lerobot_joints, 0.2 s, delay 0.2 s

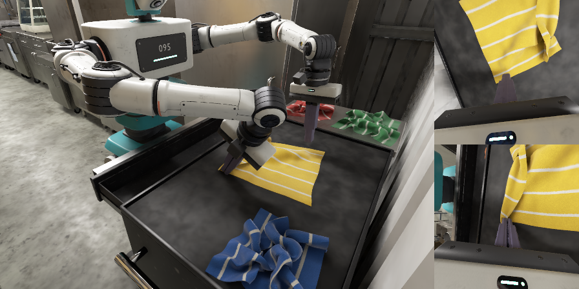R joints 91 18 -97 55 -60 101 -49, 482 -108 981, -46 17 -87, 88 0 -47, 2. L joints 102 20 -105 63 -77 79 -52, 611 142 1010, 11 -4 -99, -99 4 -11, 0. Torso joints 402. Base. Camera 780 -538 1382, -52 67 -53, 79 61 0
{"right_j1.pos": 91.2, "right_j2.pos": 17.9, "right_j3.pos": -97.0, "right_j4.pos": 55.5, "right_j5.pos": -60.2, "right_j6.pos": 100.9, "right_j7.pos": -48.8, "right_grip.pos": 1, "left_j1.pos": 102.4, "left_j2.pos": 20.3, "left_j3.pos": -105.4, "left_j4.pos": 62.8, "left_j5.pos": -77.2, "left_j6.pos": 79.5, "left_j7.pos": -51.9, "left_grip.pos": 0, "t1.pos": 401.6, "forward.pos": 0.0, "left.pos": 0.0, "turn_left.pos": 0.0}

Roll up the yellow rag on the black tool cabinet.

{"right_j1.pos": 91.3, "right_j2.pos": 18.0, "right_j3.pos": -97.0, "right_j4.pos": 55.5, "right_j5.pos": -60.1, "right_j6.pos": 101.0, "right_j7.pos": -48.7, "right_grip.pos": 0, "left_j1.pos": 107.0, "left_j2.pos": 25.2, "left_j3.pos": -106.5, "left_j4.pos": 81.0, "left_j5.pos": -74.1, "left_j6.pos": 78.9, "left_j7.pos": -29.3, "left_grip.pos": 0, "t1.pos": 400.8, "forward.pos": 0.1, "left.pos": 0.0, "turn_left.pos": 0.0}
